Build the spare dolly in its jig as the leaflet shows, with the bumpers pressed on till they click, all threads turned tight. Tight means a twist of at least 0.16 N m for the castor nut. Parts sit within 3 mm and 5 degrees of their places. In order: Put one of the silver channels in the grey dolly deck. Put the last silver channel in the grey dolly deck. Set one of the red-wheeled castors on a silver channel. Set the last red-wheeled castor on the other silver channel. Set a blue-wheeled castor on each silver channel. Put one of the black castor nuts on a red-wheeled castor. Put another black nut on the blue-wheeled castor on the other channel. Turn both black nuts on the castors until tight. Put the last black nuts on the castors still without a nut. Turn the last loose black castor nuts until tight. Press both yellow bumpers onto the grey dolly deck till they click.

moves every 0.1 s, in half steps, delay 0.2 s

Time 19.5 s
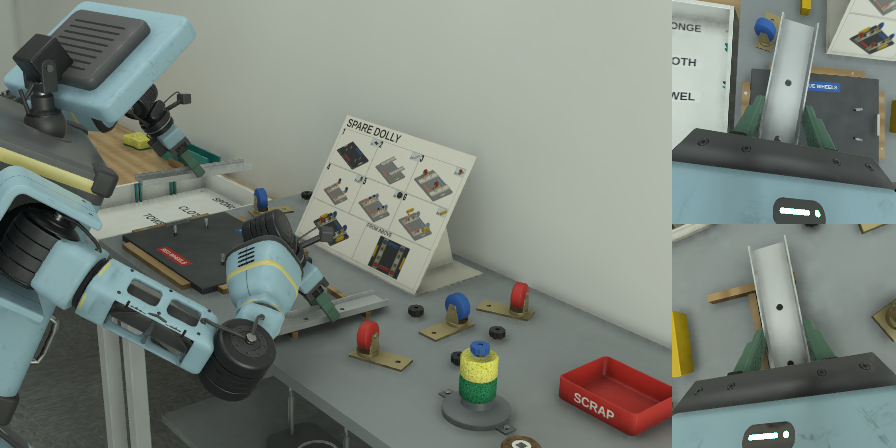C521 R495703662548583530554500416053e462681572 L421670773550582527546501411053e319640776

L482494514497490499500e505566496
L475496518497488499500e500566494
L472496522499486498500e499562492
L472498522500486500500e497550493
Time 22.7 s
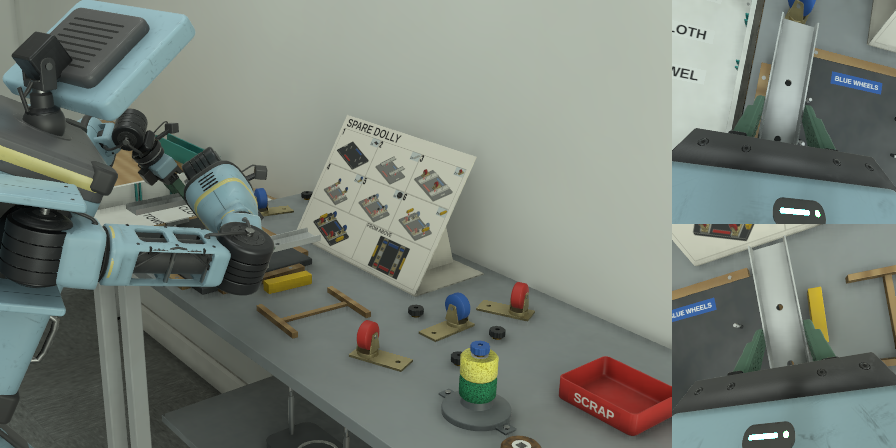C521 R460689713546583533558500419053e457660624 L411689780545583533559500419053e315672767

R489496515
R496498506
hold
hold
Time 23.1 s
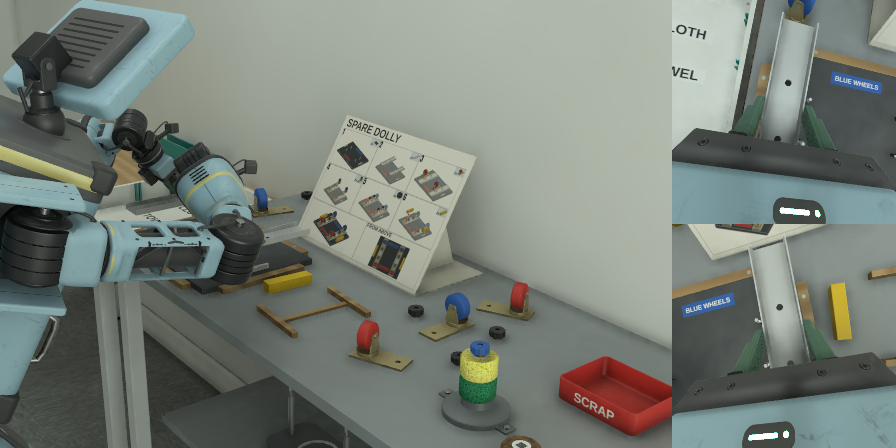C521 R456689718546583533559500419053e454659628 L411689780545583533559500419053e315672767

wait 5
R494500507 L503500492
R486502514500498500500 L508504482
R477506524 L514508471500498500500
R473508530e480488527 L517510461
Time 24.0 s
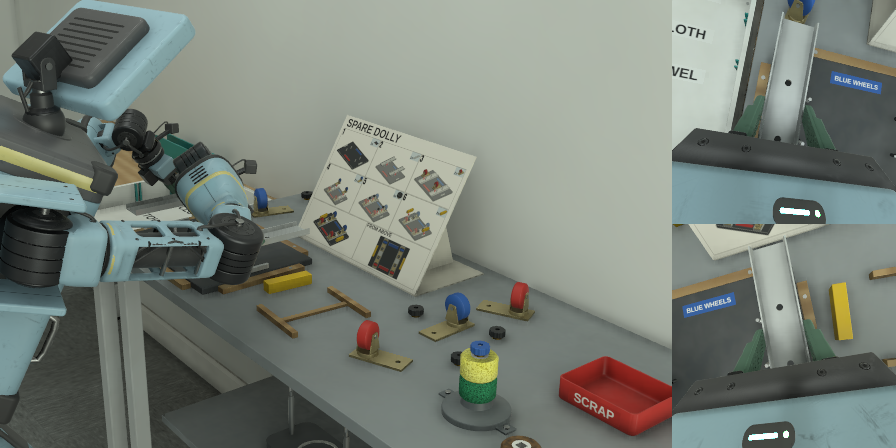C521 R456689719545583533559500420053e453659629 L412690778545583533559500419053e316672768

R473510530500498500500e483478528 L518512463
R480512525e486486520 L515516468497500499500
R487514516 L511518479
R492514507 L504520488
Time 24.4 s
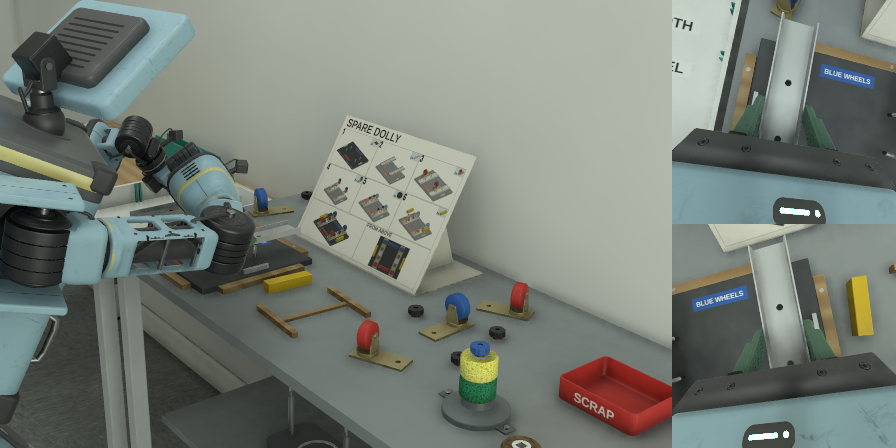C521 R450692725545583533560499420053e449656635 L415692771545583533560500420053e320673769

R496514501 L502516495500500500500
R498514501 L501514497
R500514500 L500514500
R500516500 L498518501
